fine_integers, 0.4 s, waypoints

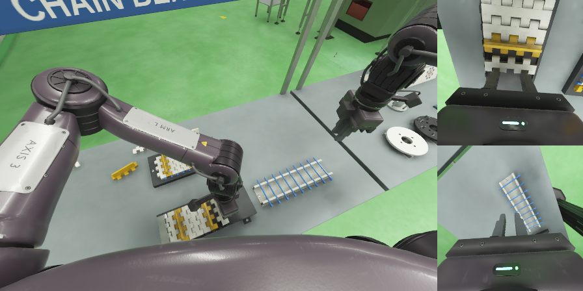R 422 -400 247, 0 0 -100, -99 17 0, 19. L 284 -37 63, -3 -1 -100, 95 30 -3, 44. Base. Camera 126 -9 664, 56 -5 -83, -8 -100 0
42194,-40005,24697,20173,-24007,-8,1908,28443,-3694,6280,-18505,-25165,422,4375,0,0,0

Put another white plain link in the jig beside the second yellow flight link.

42203,-40020,24685,20171,-24005,-12,1908,28246,-2978,5886,-18649,-25358,17,3380,4,-4,0
